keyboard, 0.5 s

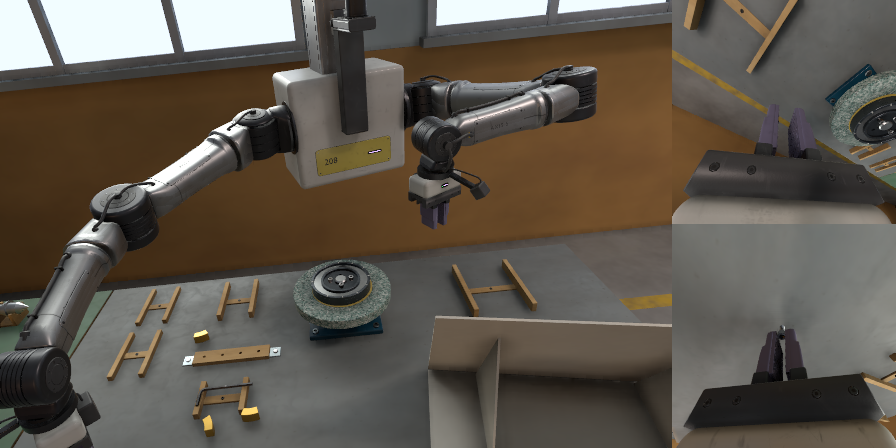R -444 589 386, 0 100 0, -66 0 75, 8. L 166 448 777, 1 100 0, -85 1 -53, 16. Base. Camera 627, -4 49 87, 100 9 0

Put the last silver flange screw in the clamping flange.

R> d51 r55 w44 q14 x8
